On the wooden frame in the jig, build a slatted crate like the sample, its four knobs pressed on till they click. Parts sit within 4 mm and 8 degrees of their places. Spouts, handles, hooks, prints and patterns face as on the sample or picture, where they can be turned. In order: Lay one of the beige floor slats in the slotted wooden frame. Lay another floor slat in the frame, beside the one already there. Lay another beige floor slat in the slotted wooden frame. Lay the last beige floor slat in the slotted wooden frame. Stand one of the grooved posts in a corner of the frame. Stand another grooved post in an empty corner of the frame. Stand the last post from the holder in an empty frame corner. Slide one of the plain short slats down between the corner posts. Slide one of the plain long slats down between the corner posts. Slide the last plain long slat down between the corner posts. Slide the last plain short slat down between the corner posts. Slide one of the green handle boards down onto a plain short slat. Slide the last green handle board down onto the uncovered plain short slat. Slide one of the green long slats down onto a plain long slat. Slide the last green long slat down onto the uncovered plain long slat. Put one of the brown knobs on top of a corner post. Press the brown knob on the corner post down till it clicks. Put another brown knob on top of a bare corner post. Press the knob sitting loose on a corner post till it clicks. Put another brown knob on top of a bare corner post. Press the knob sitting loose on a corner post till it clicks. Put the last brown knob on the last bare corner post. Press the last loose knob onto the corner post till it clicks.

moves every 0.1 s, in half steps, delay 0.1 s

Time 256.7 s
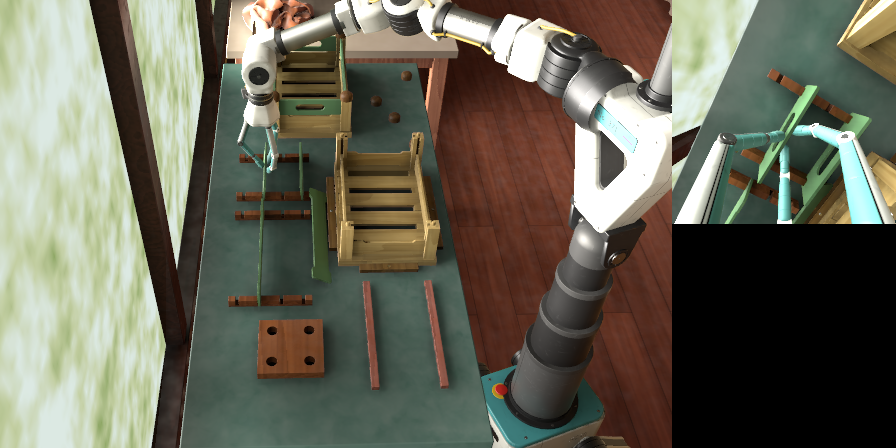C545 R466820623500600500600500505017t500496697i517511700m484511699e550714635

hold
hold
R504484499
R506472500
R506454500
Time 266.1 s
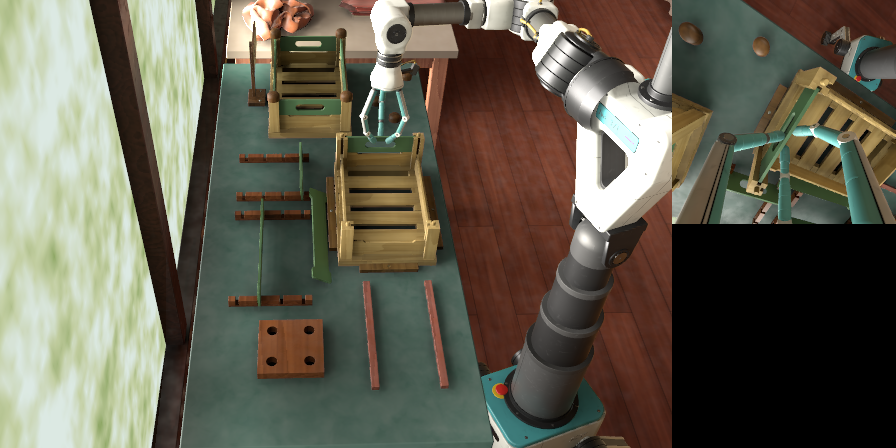C545 R539804634497599486504486401019t500495697i517512699m483512700e627735670

Rt500497500i503502500m497501500
Rt500488501i504502500m496501500
Rt500487502i503500500m498500500
Rt500489501i501499500m500499499
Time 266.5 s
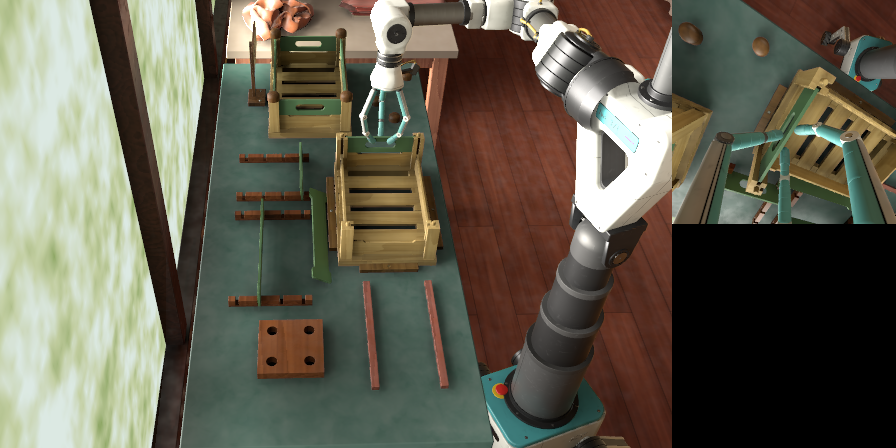C545 R539804634497599486504486401030t500486698i521514699m479513700e627735670

Rt500497501
R502490499i496498500m505497500
R504478499i496498500m503498500
R504464499t500501500i496498500m503498500
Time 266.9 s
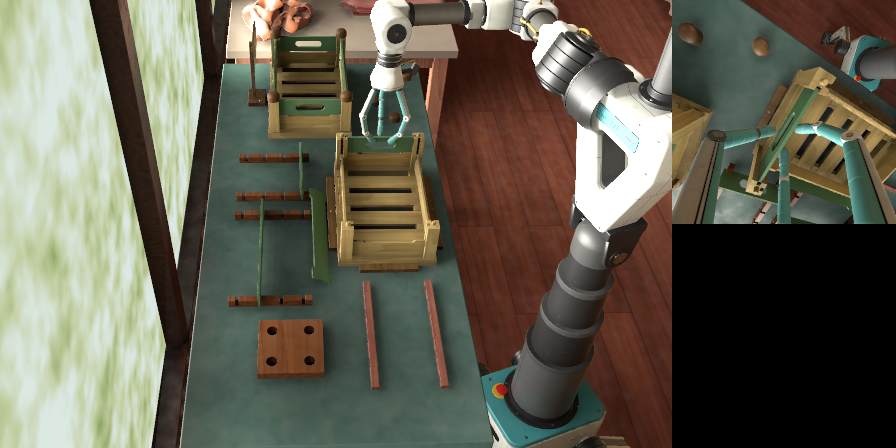C545 R539804634497599486504486401031t500480699i520512699m481511699e627735670

R502450499t500503499i498498499m502498499
R485446494502486501500t500507498i493496498m508495498e470490502
R462446489504466499500t500499500i501500500m499500500e438474505
R436458483504444499500t500497501i501500501m498501501e408466502
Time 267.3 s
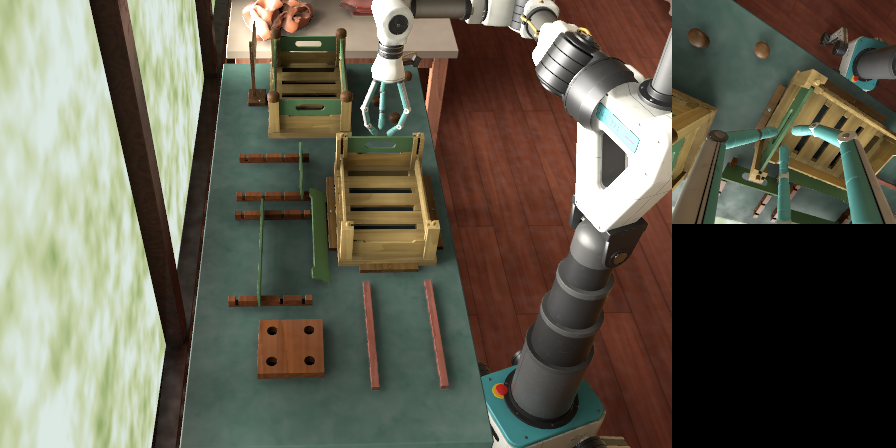C545 R539796634497599487507487401019t500485698i515509698m487508698e624733670

R420468480506430500500
R410480479506422500500i500500501
R411486478508418502500
R409492477508416502500
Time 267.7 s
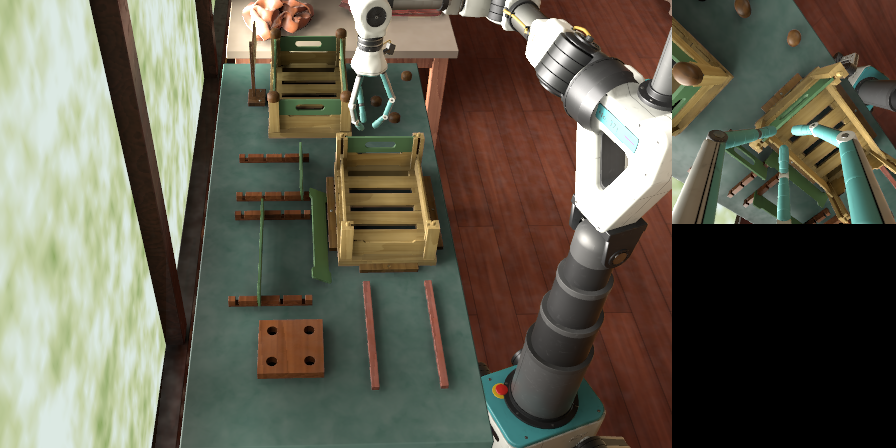C545 R526791631503599490545490411026t500481699i517510700m483510699e605724669

R411496476507416504500
R411502478507418506500
R413506478507418506500
R415516479504418507500
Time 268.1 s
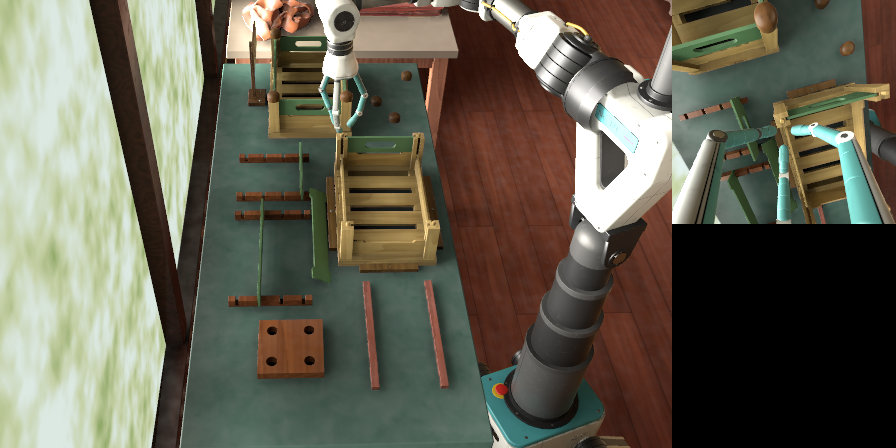C545 R512791628505600495578493438026t500481699i517509700m483510699e592716666

R415526479504418507500
R422544481504426507500
R432562482504434507500
R450572487502448507500
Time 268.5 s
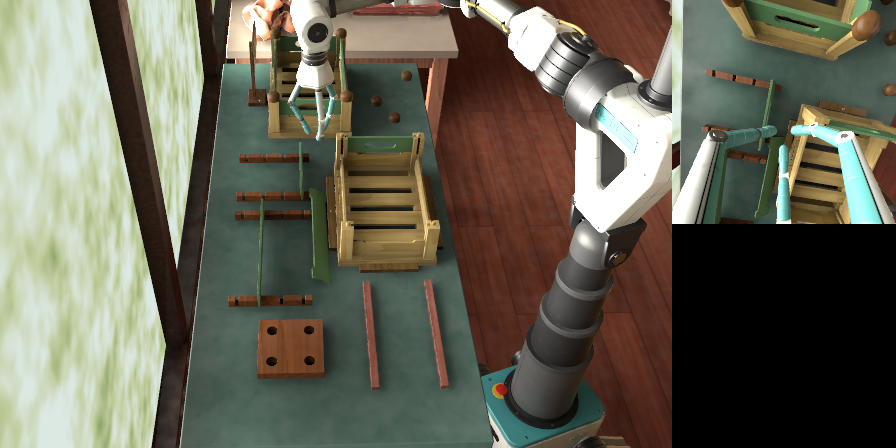C545 R496797625503600499599497484026t500481699i517509700m483510699e575710658

R466576490501464504500
R483566495499480504500
R495550496
R501528498
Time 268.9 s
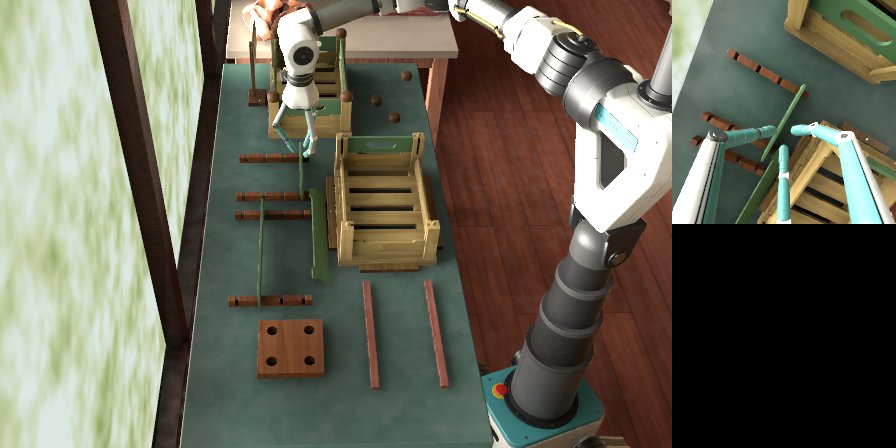C545 R489808624501600500600499504026t500481699i517509700m483510699e569710654

R502512499
hold
hold
hold
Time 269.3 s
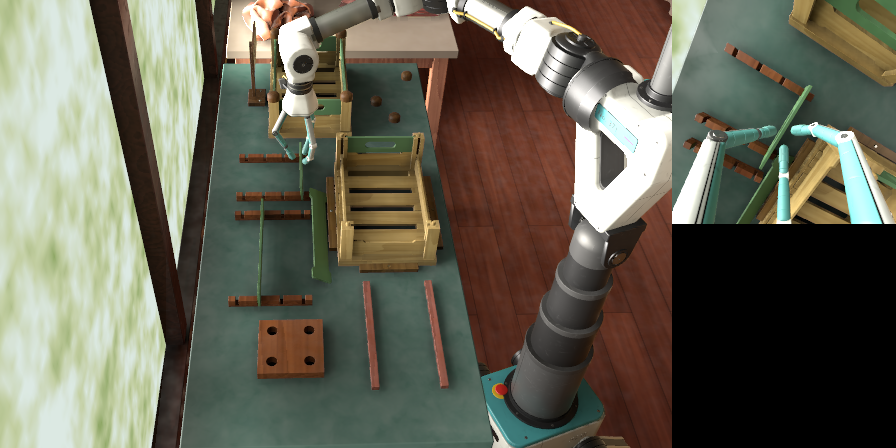C545 R489813624500600500600500505026t500481699i517509700m483510699e569711654

hold
hold
hold
R504494499
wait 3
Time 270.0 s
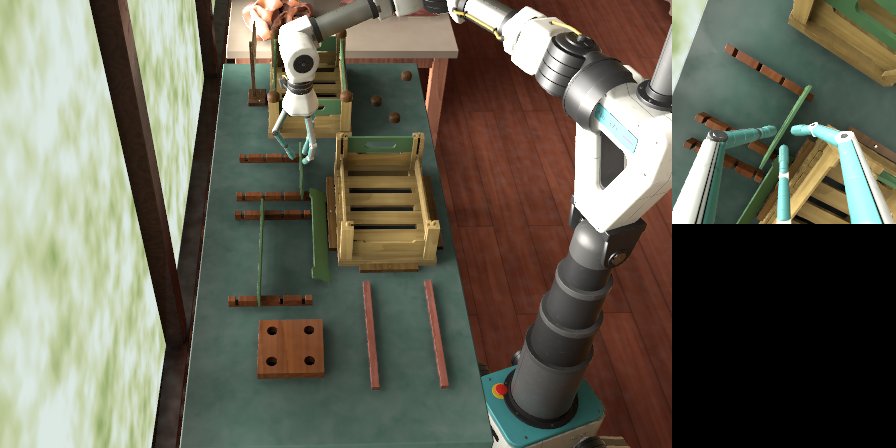C545 R489812624500600500600500505026t500481699i517509700m483510699e569711654

R502506499
R504516499
R504528499
R504534499502500501500
R504530499
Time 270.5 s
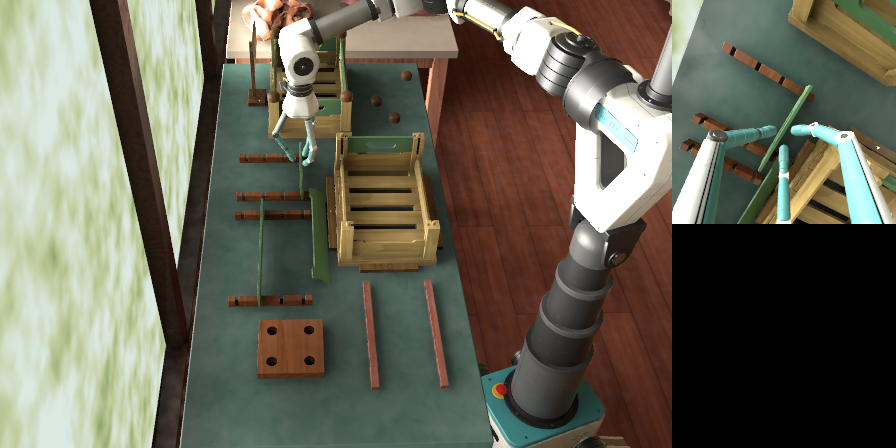C545 R489815624500600500600500505026t500481699i517509700m483510699e569711653

R502522499
R502510499
hold
hold
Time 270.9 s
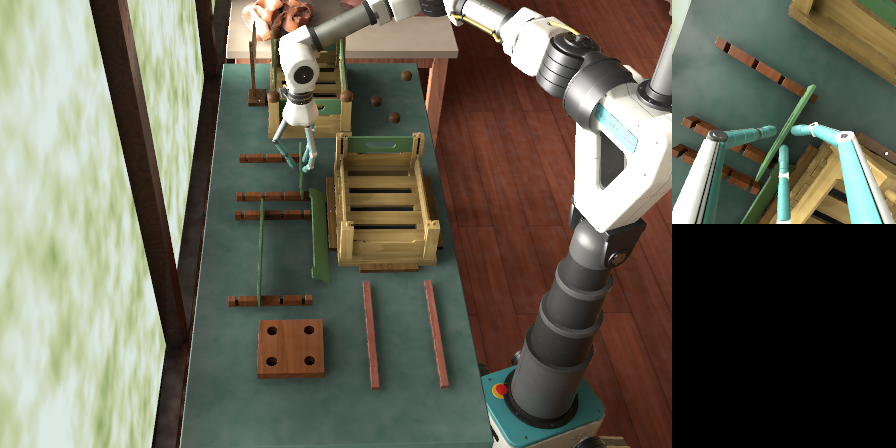C545 R489820624500600501600500505026t500481699i517509700m483510699e567712652

hold
Rt500502501
Rt500506499
Rt500507499
Rt500507498
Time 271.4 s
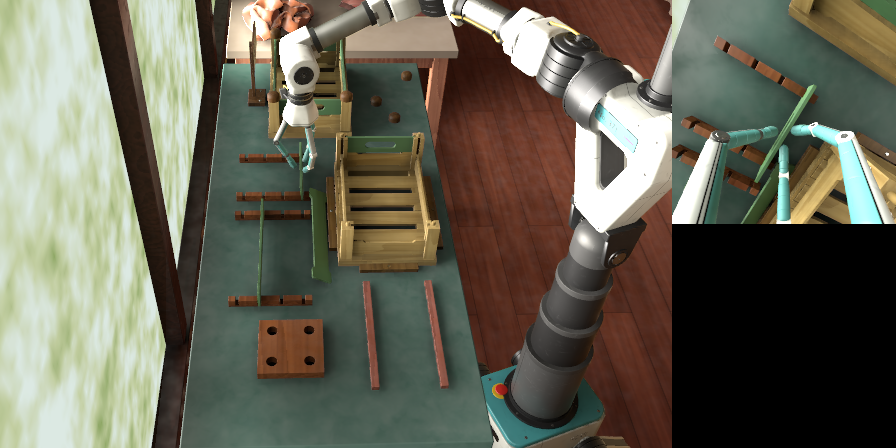C545 R489820624500600501600500505023t500486699i517509700m483510699e567712652

Rt500506499
Rt500506499
Rt500505499
Rt500505499
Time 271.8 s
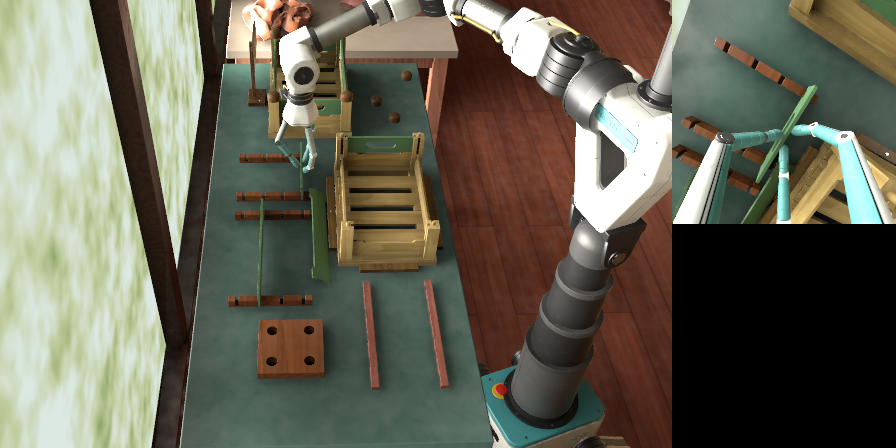C545 R489820624500600501600500505018t500493698i517510700m483510699e567712652

Rt500506498
hold
hold
R504486499t500503499i500498499m501498500
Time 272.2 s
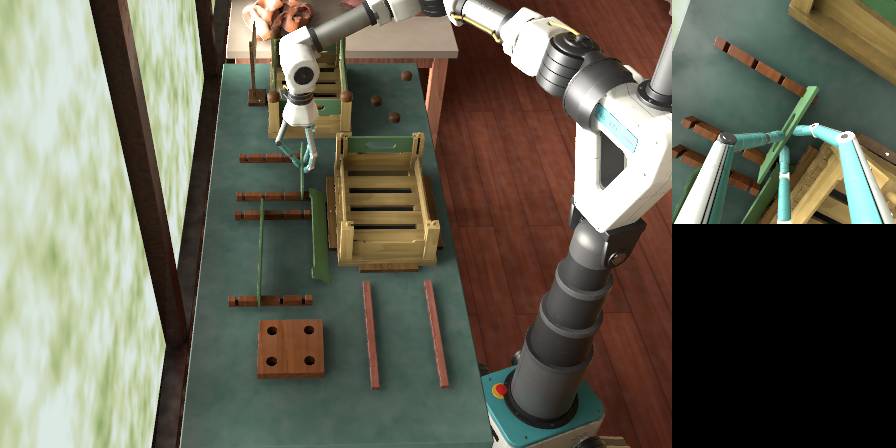C545 R489820624500600501600500505017t500496697i517511700m483511700e567712652

R504474499
R506456495500498500500
R510446488500494500500
R524432468501482498500
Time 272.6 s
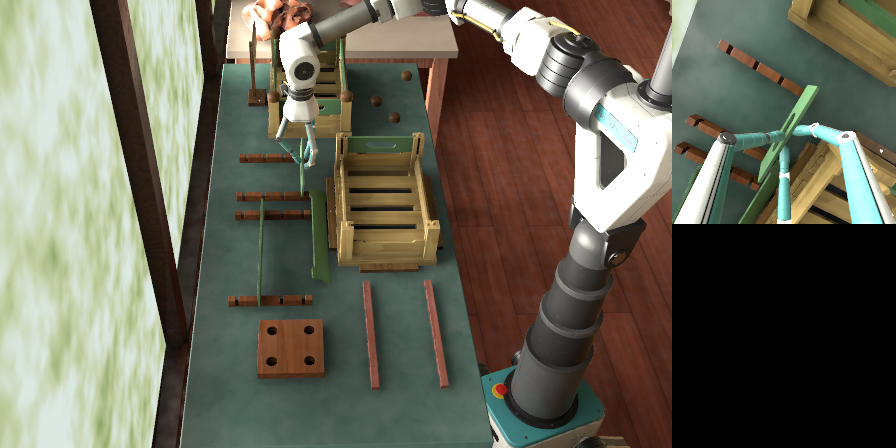C545 R490815624500600500600500506017t500496697i517511699m483511700e569711654

R544426444501466498500
R564424419501450496500
R577426402501438496500
R585432390502430494500
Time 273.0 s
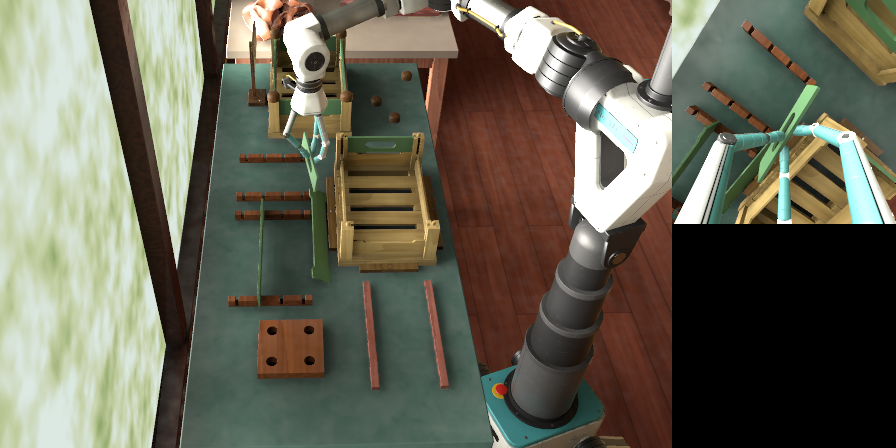C545 R498803612501600501595499530017t500496697i517511699m483511700e572710656

R589438385504428495500
R589444383504426495500
R592448381504426495500
R592450381504424495500e473480479
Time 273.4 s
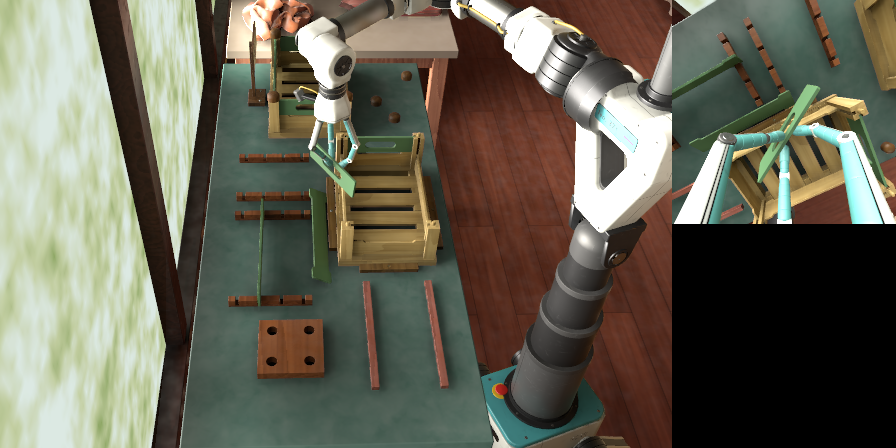C545 R511794596502600504578496563017t500496697i517511699m483511700e572709656

R592452379503424497500e463472470
R592456379503424497500
R592462379503426497500
R591472383505428497500
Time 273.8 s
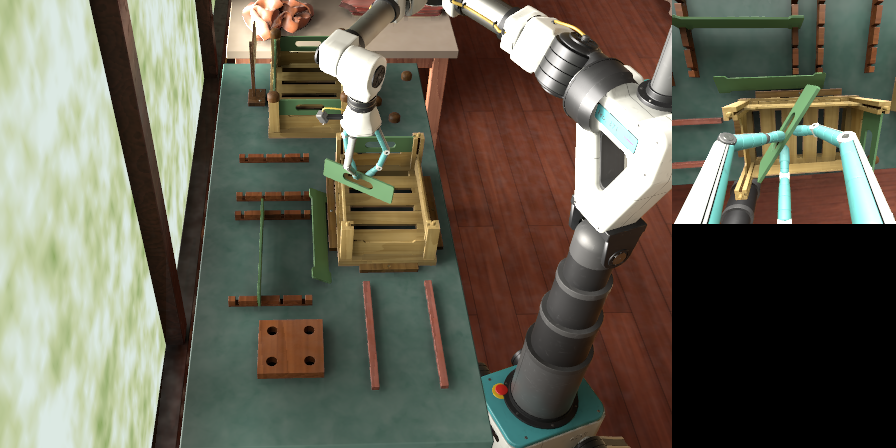C545 R526787576501600507544493590017t500496697i517511699m483511700e565705651

R587484390505430497500
R576502406503440497500e444478435
R560518424501452498500
R540528451501470498500
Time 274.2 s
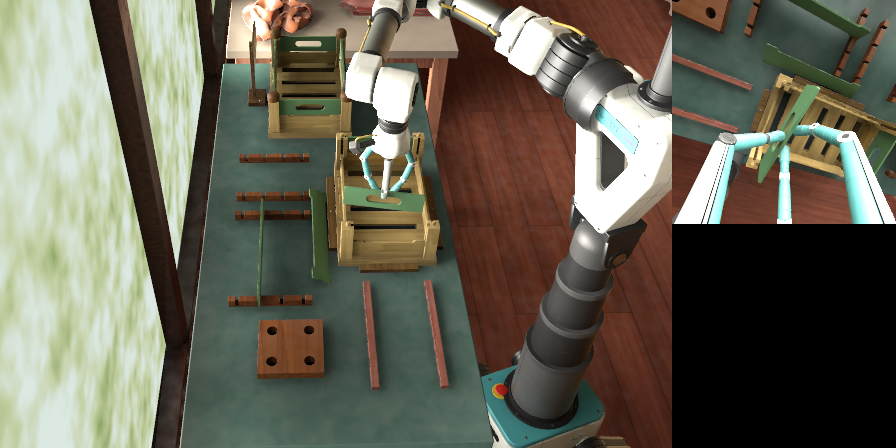C545 R539785558499600510506490599017t500496697i517511699m483511700e554700639

R523528473500484500500
R511520491
hold
R504502499498500499500
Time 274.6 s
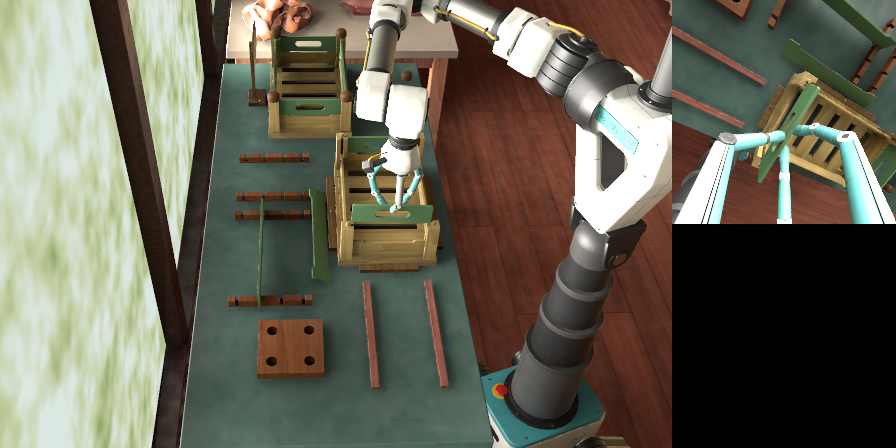C545 R543789554498599510496490599017t500496697i517511699m483511700e549699633

hold
hold
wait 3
R501498498
hold
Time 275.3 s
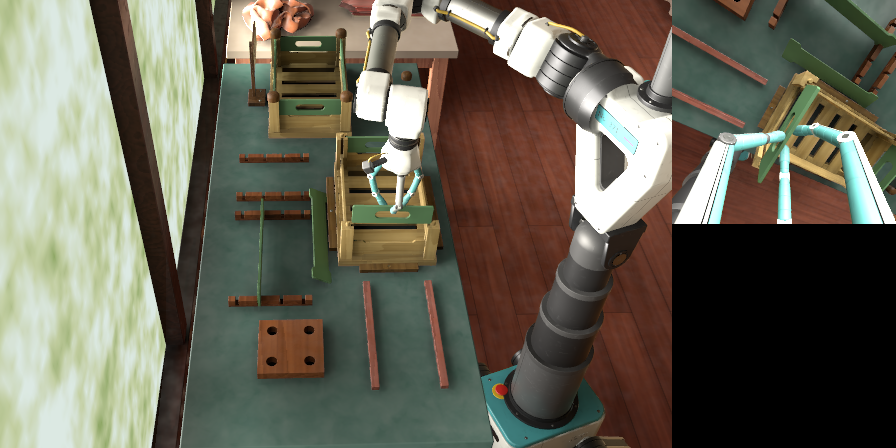C545 R543790554499600509496491599017t500496697i517511699m483511700e550700633

hold
R502498499
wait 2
R503500497505500497500
R502502494507500496500
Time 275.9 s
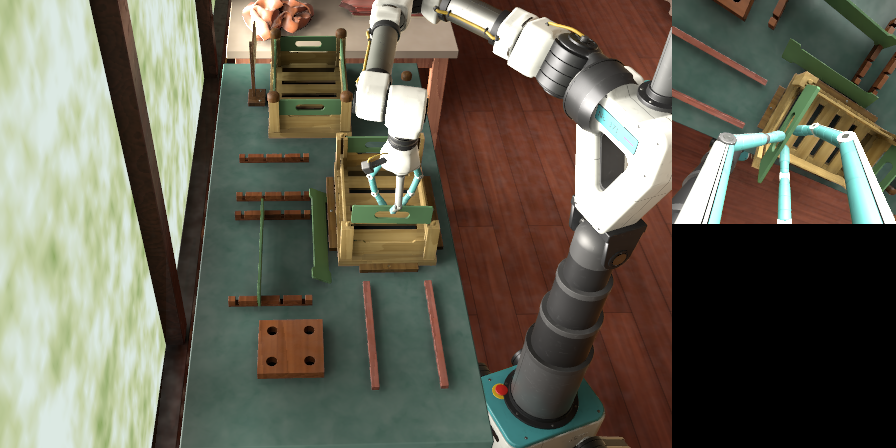C545 R542790554499600509496491599017t500496697i517511699m483511700e549700633

R500502494510502495500
R500502494507502496500
R501502496
R502504499
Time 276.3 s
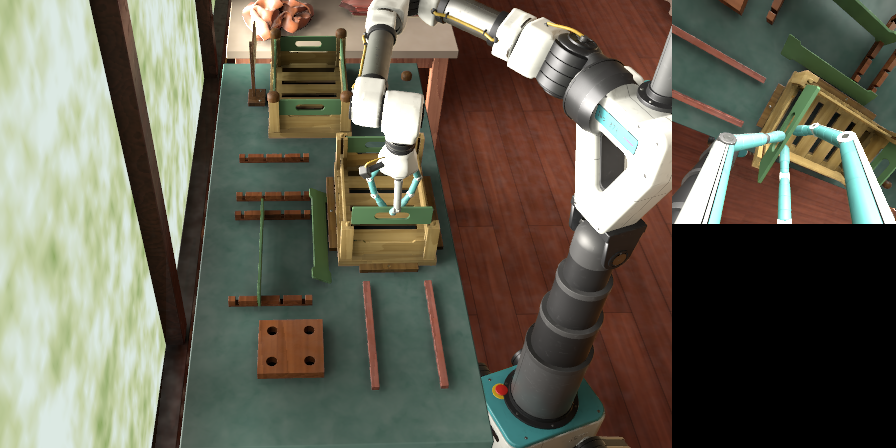C545 R542791553502599514496486599017t500496697i517511699m483511700e547699629

R502506499
R502508499
R502510499
R502512499
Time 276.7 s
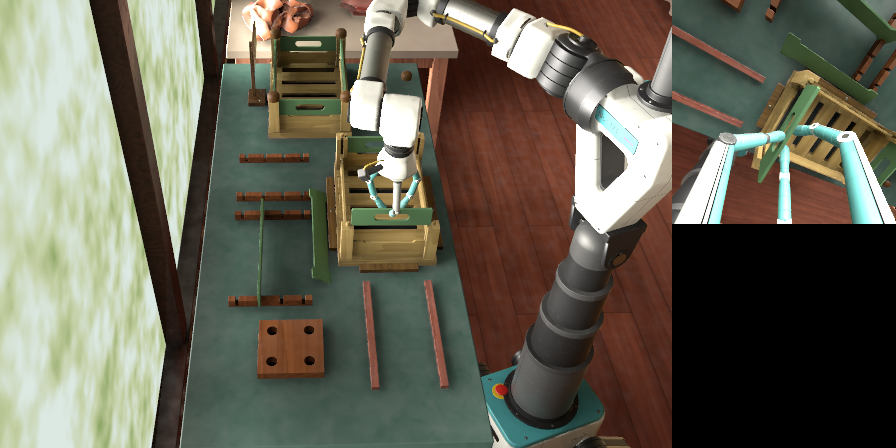C545 R542792553502599514496486599017t500496697i517511699m483511700e546700629

hold
hold
hold
R504498499
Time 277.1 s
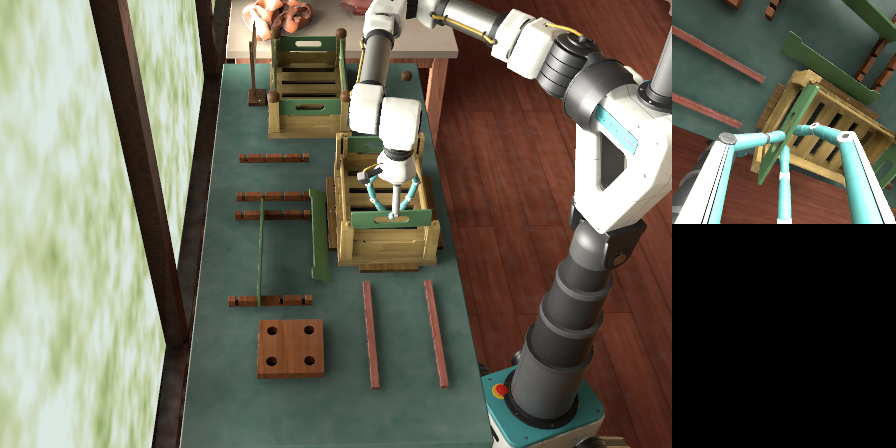C545 R542794553502599514496486599017t500496697i517511699m483511700e546700628

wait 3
R502490499
R502484499
R502478499
R502478499
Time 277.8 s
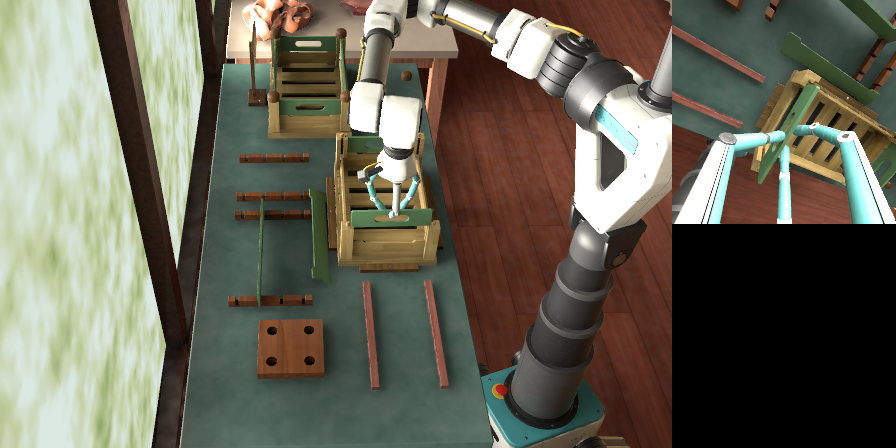C545 R542792553502599514496486599017t500496697i517511699m483511700e546700629

hold
hold
R504496499
hold
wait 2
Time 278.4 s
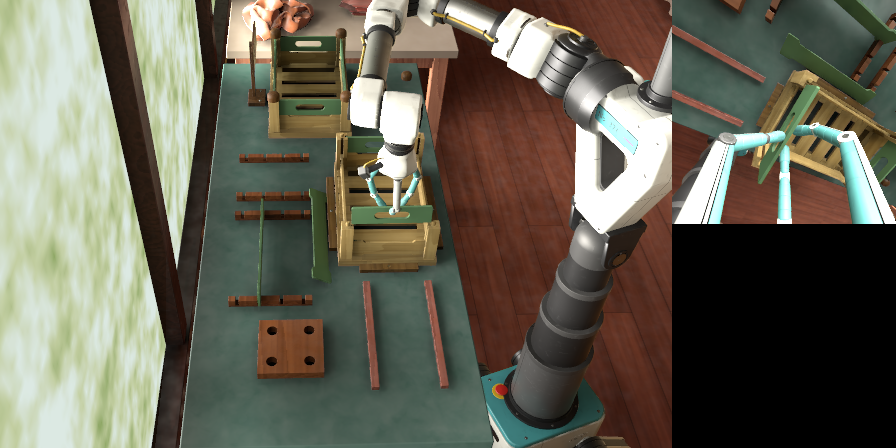C545 R542790554502599514496486599017t500496697i517511699m483511700e547699629

R502500499499500502500
R502502499501500504500
R502504499500500506500
R503506497
R503508497
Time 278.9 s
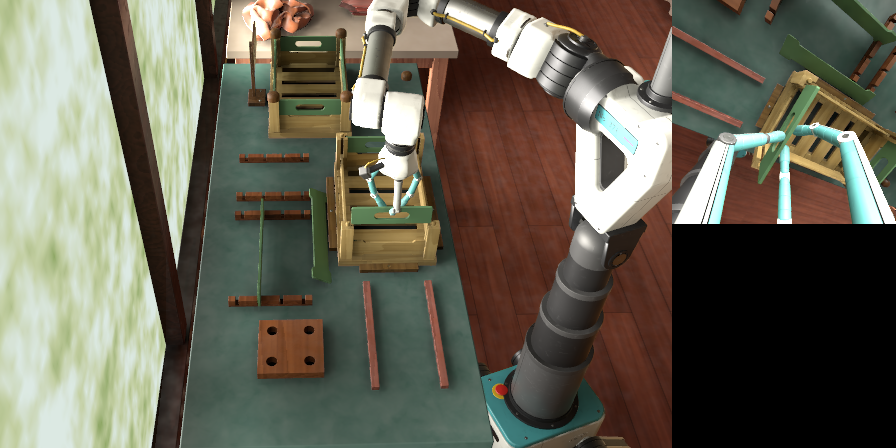C545 R542791554499599514497486599017t500496697i517511699m483511700e547699629

R502508499
R502510499
R502510499
R502508499
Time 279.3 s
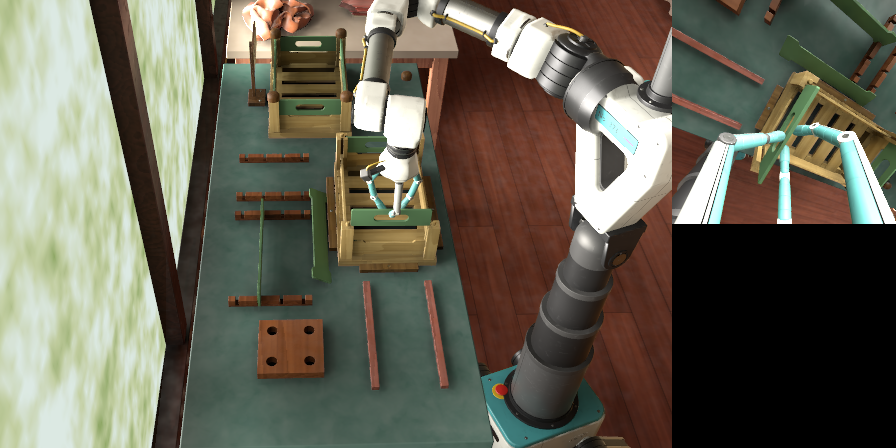C545 R542792553499599514497486599017t500496697i517511699m483511700e546700629

hold
hold
hold
R502490499
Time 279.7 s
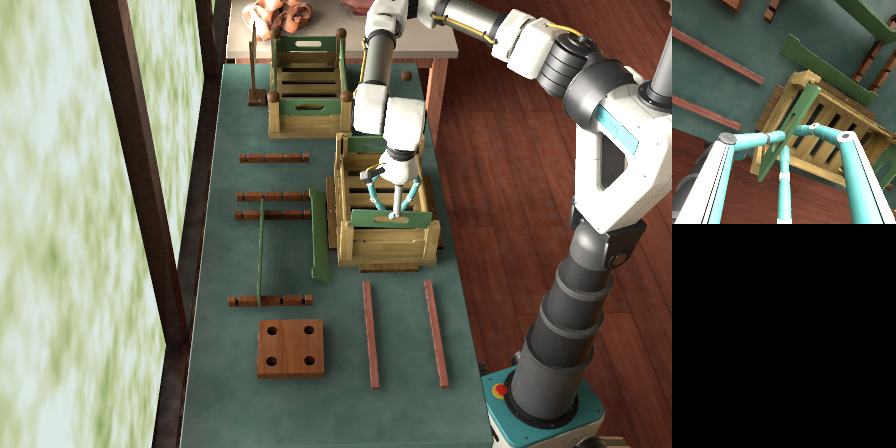C545 R542794553499599514497486599017t500496697i517511699m483511700e546700629

R504484499
R504478499e508486509
R504478499e507488506
hold
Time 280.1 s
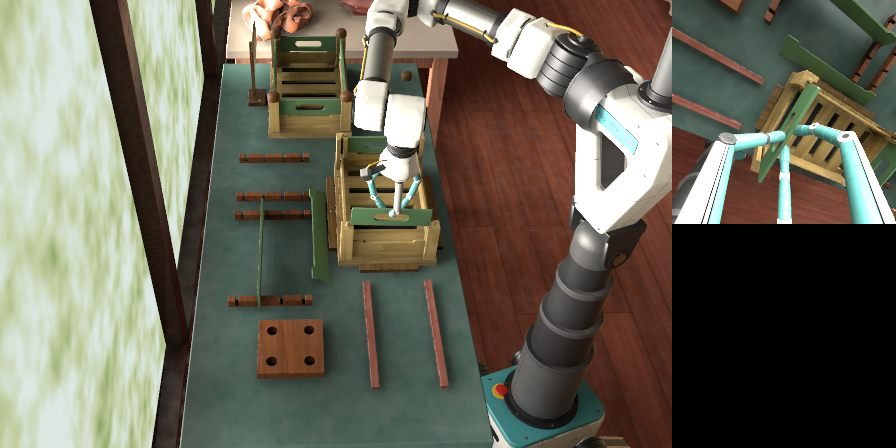C545 R542792554499599514497486599017t500496697i517511699m483511700e547700629

hold
R502496499
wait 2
R502498499499500496500
R501500498500500494500
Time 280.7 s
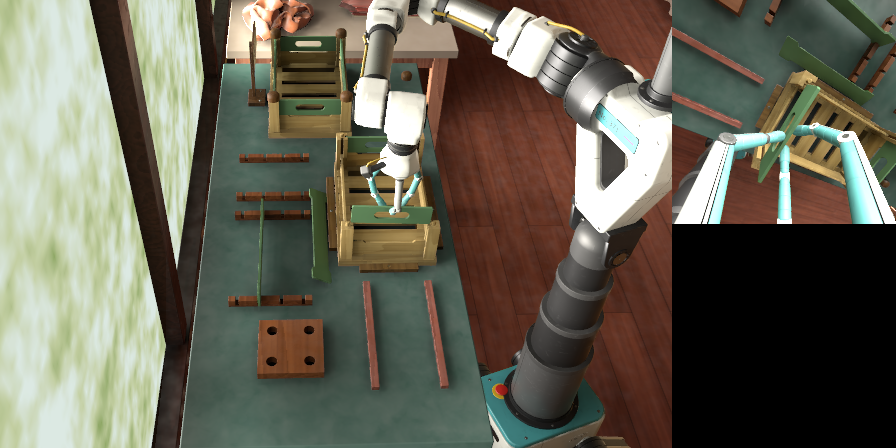C545 R542790553499599514497486599017t500496697i517511699m483511700e547698629

R501502498500500492500
R501502498
R502502499
R502504499
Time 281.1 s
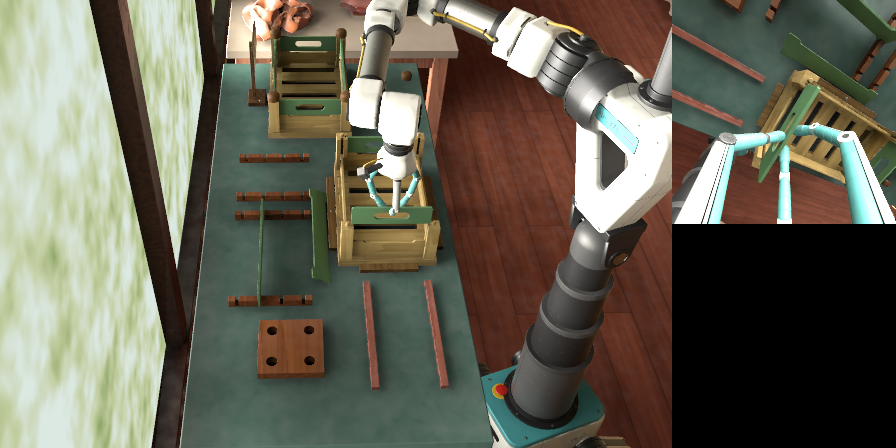C545 R542791553503599514496486599017t500496697i517511699m483511700e547699629

R502508499
R502510499
R502510499
R502510499
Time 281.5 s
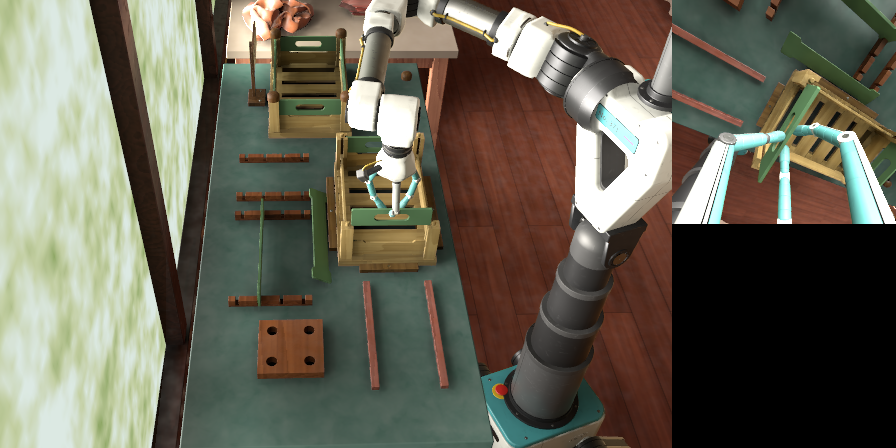C545 R542792553503599514496486599017t500496697i517511699m483511700e546700629

hold
hold
R502500499
hold
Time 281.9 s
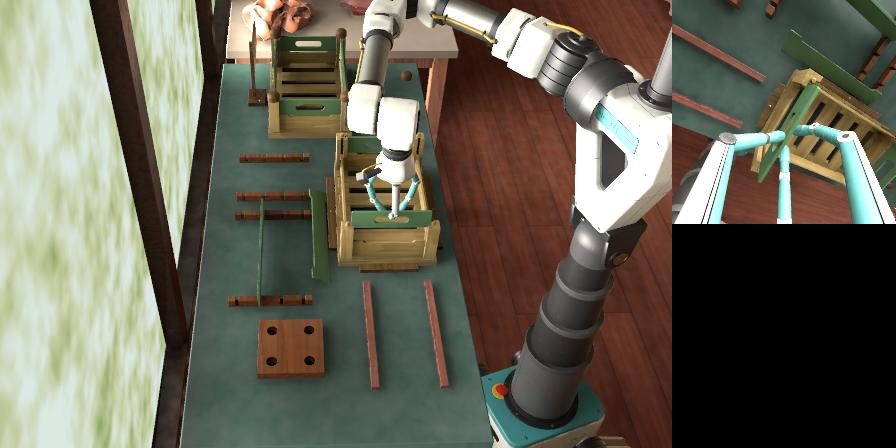C545 R542794553503599514496486599017t500496697i517511699m483511700e546700628

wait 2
R502512499
R504526499
R504544499
R502552499
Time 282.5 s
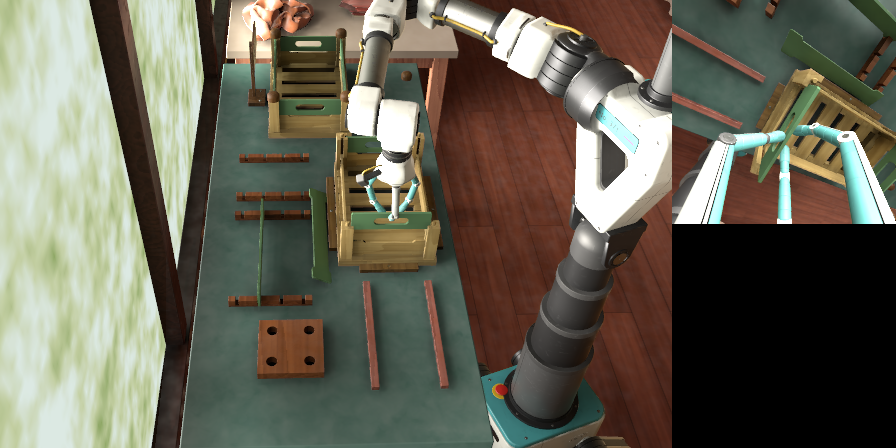C545 R542797554503599514496486599017t500496697i517511699m483511700e546702628

R502546499
R502532499
R502516499
hold
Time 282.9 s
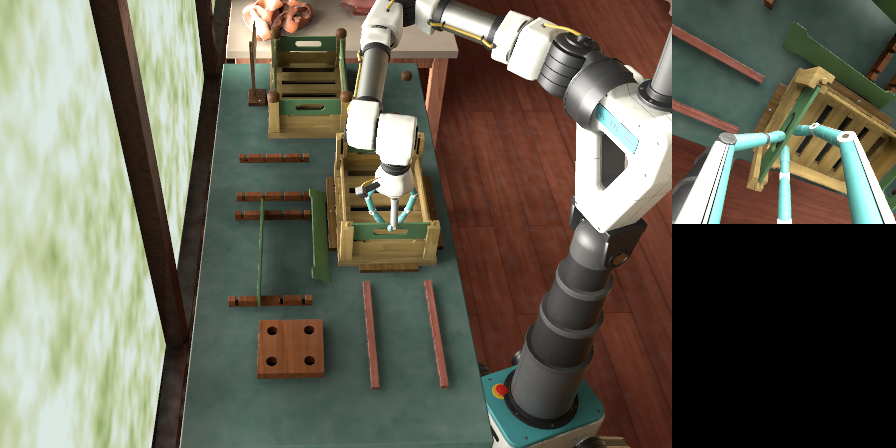C545 R542804554503599514496486599017t500496697i517511699m483511700e545704627

hold
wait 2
R504496501t500501500i500499500m500499500
Rt500499500i501500500m499500500
Rt500498500i501501500m499501500
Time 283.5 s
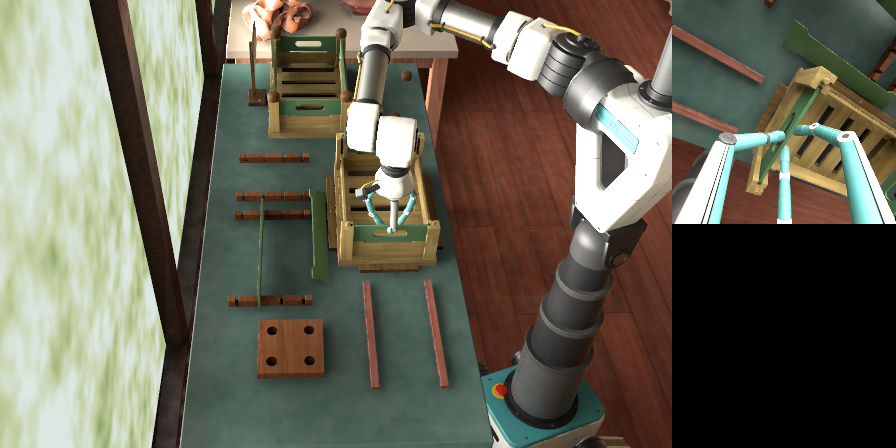C545 R542804554503599514496486599018t500495697i517511699m483511700e545705627

Rt500498500i502501500m498501500
Rt500498500i503502500m497502500
Rt500492501i505503500m495503500
Rt500488501i503501500m497501499
Rt500488502i501500500m500499500
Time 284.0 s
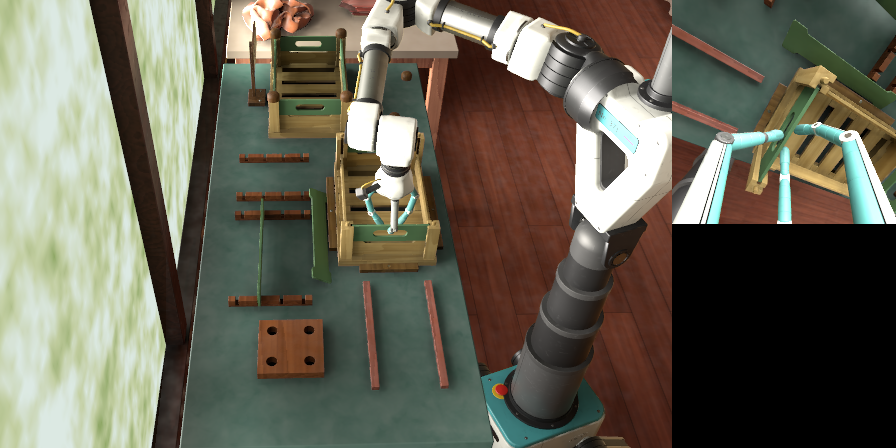C545 R542804554503599514496486599029t500488698i522513699m479514700e545705627

Ri498498500m502498500
R502492499t500499501i496497500m504497500
R504480499m504497499
R502464499t500501500i499499500m502499499
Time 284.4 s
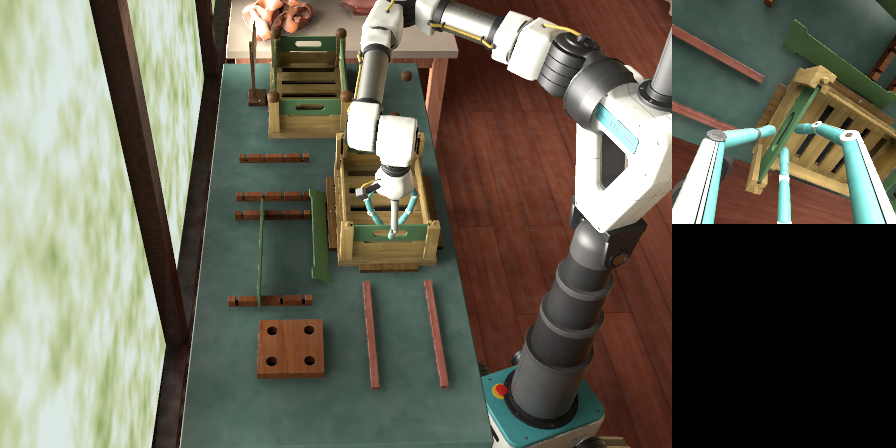C545 R542804554503599514496486599032t500479699i520512699m480512700e545705627

R501448498500502500500t500505499i494497498m506496498e511478514
R475444499498516501500t500500501i498499500m501499500
R437448500498540501500t500502499i497498499m503498499
R398464501495562503500t500498500i501501501m498501501
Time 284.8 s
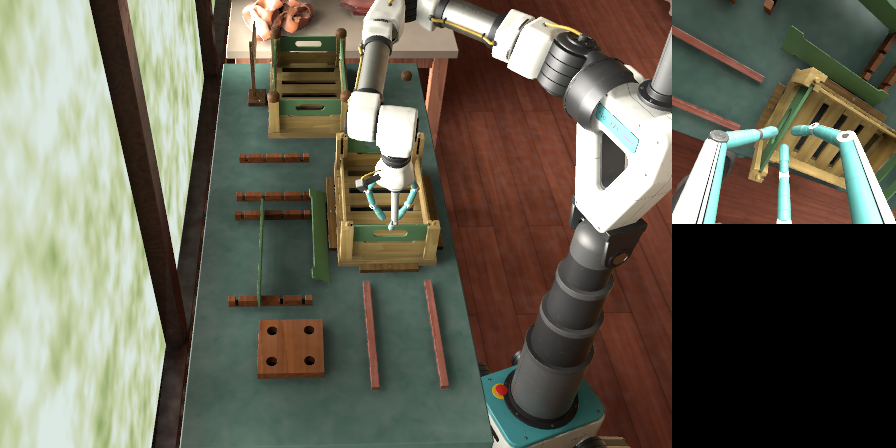C545 R542797554503599514498486599022t500483699i515509698m485508698e546702629

R372478502493578502500
R360492502493586504500t500498501e496502493
R358498501494588507500
R356502501495588509500
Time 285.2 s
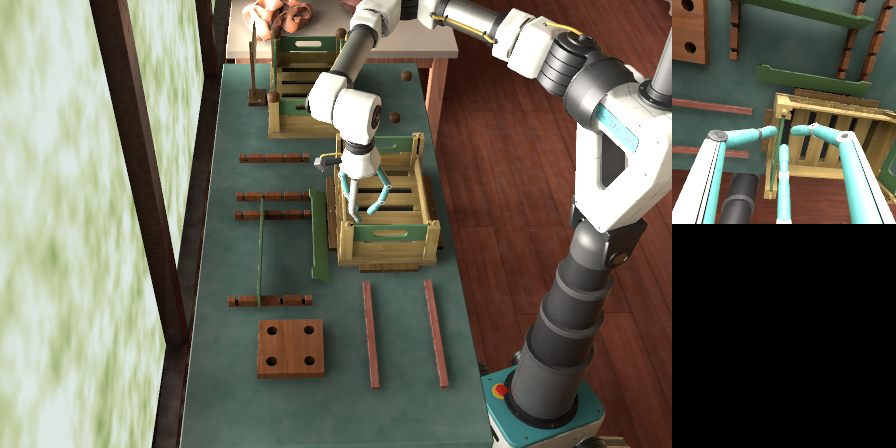C545 R519793554507599508543490590025t500481699i516510699m484509699e546701628

R358506501497588510500
R360514500497588510500
R360524500497588511500
R366538500499584510500
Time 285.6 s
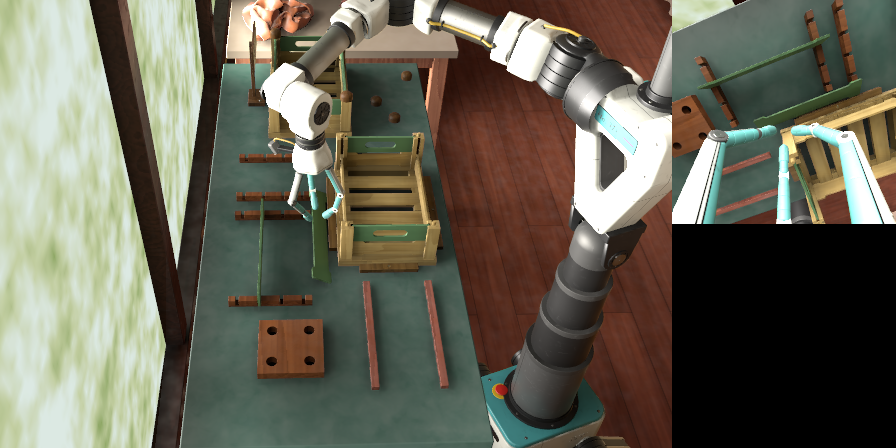C545 R495795554506600502582494557025t500480700i516510699m484509699e541703621

R375552500499580510500
R396564500502566509500
R423574498502550509500e475538443
R452570498500530506500
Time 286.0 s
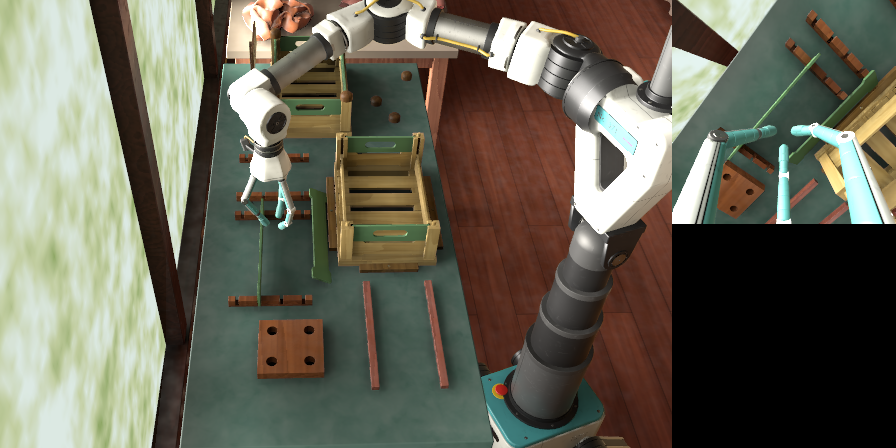C545 R474804554502600500599498516025t500480700i516510699m484509699e536709610

R477558499501516504500
R494538500
hold
R504504499499500502500
